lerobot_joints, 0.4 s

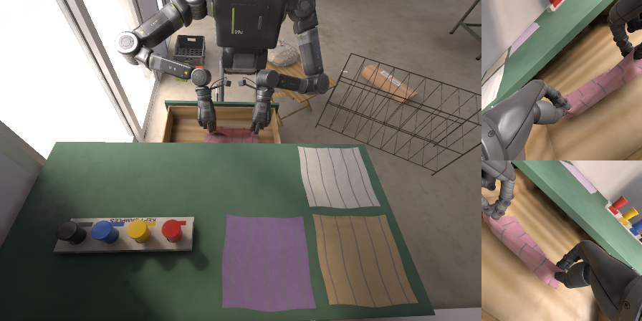R joints 67 53 -87 125 28 -68 74, 434 -154 753, 0 4 -100, 99 16 1, 0, tips 15 38 125, 24 49 125, 6 49 126, -10 43 56, -22 41 51. L joints 39 23 -56 119 13 -91 55, 433 35 756, 0 -4 -100, -99 15 -1, 0, tips 14 -47 123, 25 -50 125, 6 -57 122, -10 -43 56, -22 -42 51. Torso joints 219. Base. Camera 1115 -92 1529, -55 6 -83, 3 100 6
{"right_j1.pos": 67.2, "right_j2.pos": 53.2, "right_j3.pos": -87.4, "right_j4.pos": 125.3, "right_j5.pos": 28.0, "right_j6.pos": -67.7, "right_j7.pos": 74.3, "right_grip.pos": 0, "right_thumb_x.pos": 14.6, "right_thumb_y.pos": 37.9, "right_thumb_z.pos": 125.0, "right_index_x.pos": 23.9, "right_index_y.pos": 48.6, "right_index_z.pos": 125.2, "right_middle_x.pos": 6.1, "right_middle_y.pos": 49.3, "right_middle_z.pos": 126.3, "right_ring_x.pos": -9.9, "right_ring_y.pos": 43.0, "right_ring_z.pos": 55.8, "right_little_x.pos": -21.7, "right_little_y.pos": 41.4, "right_little_z.pos": 51.0, "left_j1.pos": 39.4, "left_j2.pos": 23.0, "left_j3.pos": -56.3, "left_j4.pos": 119.1, "left_j5.pos": 12.6, "left_j6.pos": -91.1, "left_j7.pos": 54.7, "left_grip.pos": 0, "left_thumb_x.pos": 13.9, "left_thumb_y.pos": -47.2, "left_thumb_z.pos": 123.3, "left_index_x.pos": 24.6, "left_index_y.pos": -50.5, "left_index_z.pos": 124.9, "left_middle_x.pos": 5.9, "left_middle_y.pos": -57.1, "left_middle_z.pos": 122.3, "left_ring_x.pos": -10.2, "left_ring_y.pos": -43.4, "left_ring_z.pos": 55.9, "left_little_x.pos": -22.1, "left_little_y.pos": -41.7, "left_little_z.pos": 50.7, "t1.pos": 219.2, "forward.pos": 0.0, "left.pos": 0.0, "turn_left.pos": 0.0}

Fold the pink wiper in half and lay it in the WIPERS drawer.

{"right_j1.pos": 62.4, "right_j2.pos": 54.5, "right_j3.pos": -90.0, "right_j4.pos": 128.9, "right_j5.pos": 20.2, "right_j6.pos": -68.2, "right_j7.pos": 78.7, "right_grip.pos": 0, "right_thumb_x.pos": 16.2, "right_thumb_y.pos": 54.5, "right_thumb_z.pos": 119.2, "right_index_x.pos": 21.4, "right_index_y.pos": 41.7, "right_index_z.pos": 122.3, "right_middle_x.pos": 5.4, "right_middle_y.pos": 40.7, "right_middle_z.pos": 121.6, "right_ring_x.pos": -10.1, "right_ring_y.pos": 43.3, "right_ring_z.pos": 55.6, "right_little_x.pos": -21.4, "right_little_y.pos": 41.4, "right_little_z.pos": 51.0, "left_j1.pos": 34.4, "left_j2.pos": 24.8, "left_j3.pos": -59.7, "left_j4.pos": 122.4, "left_j5.pos": 7.6, "left_j6.pos": -90.0, "left_j7.pos": 57.6, "left_grip.pos": 0, "left_thumb_x.pos": 20.9, "left_thumb_y.pos": -85.3, "left_thumb_z.pos": 98.5, "left_index_x.pos": 17.7, "left_index_y.pos": -30.8, "left_index_z.pos": 114.2, "left_middle_x.pos": 5.4, "left_middle_y.pos": -43.3, "left_middle_z.pos": 115.1, "left_ring_x.pos": -10.6, "left_ring_y.pos": -43.0, "left_ring_z.pos": 55.6, "left_little_x.pos": -21.6, "left_little_y.pos": -41.5, "left_little_z.pos": 50.9, "t1.pos": 219.4, "forward.pos": -0.1, "left.pos": 0.0, "turn_left.pos": 0.0}
